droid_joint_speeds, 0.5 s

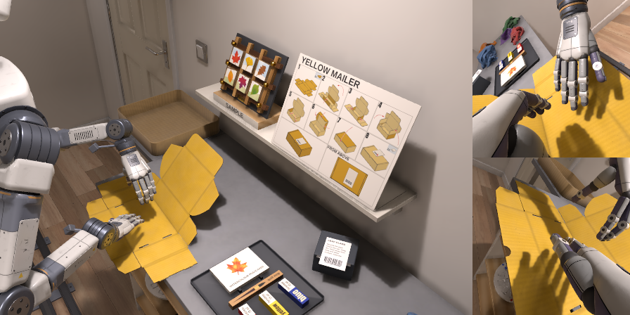R joints -35 22 -24 120 17 -36 -20, 256 -86 841, 10 9 -99, 73 67 14, 29, tips 56 104 74, 26 144 97, 5 153 102, -18 145 98, -40 123 85. L joints 13 21 -38 107 54 -79 -51, 381 26 922, 1 0 -100, 6 100 0, 96, tips 15 12 123, 21 -105 124, 4 -107 125, -13 -107 121, -28 -105 102. Torso joints 870. Base. Camera -53 -1118 1899, 49 65 -58, 79 -61 -1

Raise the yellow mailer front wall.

[-0.54, 0.06, 0.00, 0.04, -0.12, 0.39, 0.03, 0.70, 0.000, 0.000, 0.000, 0.000, 0.000, 0.000, 0.000, 0.000, 0.000, 0.000, 0.000, 0.000, 0.000, 0.000, 0.000, -0.03, -0.05, -0.08, -0.42, 0.04, 0.27, -0.36, 0.00, 0.000, 0.000, 0.000, 0.000, 0.000, 0.000, 0.000, 0.000, 0.000, 0.000, 0.000, 0.000, 0.000, 0.000, 0.000, 0.000, 0.000, 0.000, 0.000]
